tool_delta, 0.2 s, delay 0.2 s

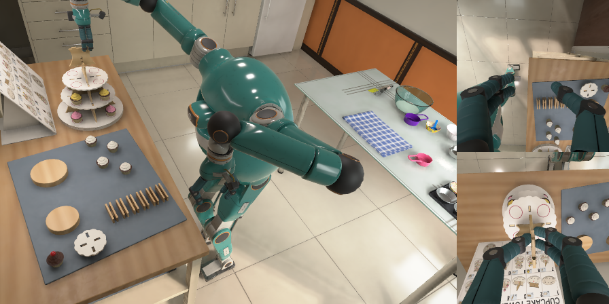R -459 671 1216, 2 100 -7, 47 -7 -88, 1, tips 0 -9 145, 12 9 146, -12 8 147. L 53 697 561, 0 100 -1, -88 0 -47, 60, tips 0 39 145, 12 -38 147, -12 -38 146. Base. Camera 981, 9 69 72, 99 -13 0

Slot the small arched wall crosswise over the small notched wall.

R501497548500500500499t500515493i500487494m500487494 Lt500500500i500501499m500500500 B500500500
